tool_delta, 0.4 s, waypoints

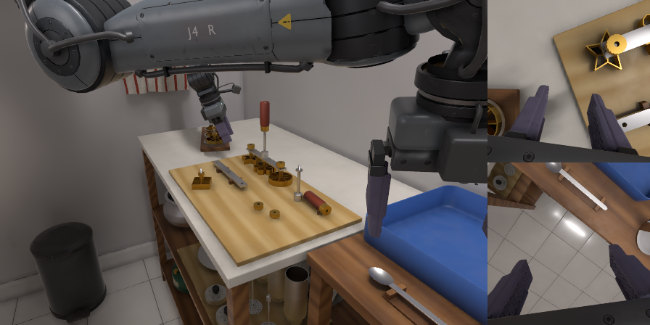R 180 180 266, 9 99 13, 96 -5 -27, 94. L -62 328 1035, 35 93 8, -6 10 -99, 49. Base. Camera 417, -1 38 92, 100 3 0

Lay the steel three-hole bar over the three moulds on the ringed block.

R500500500 L514581499467507559500
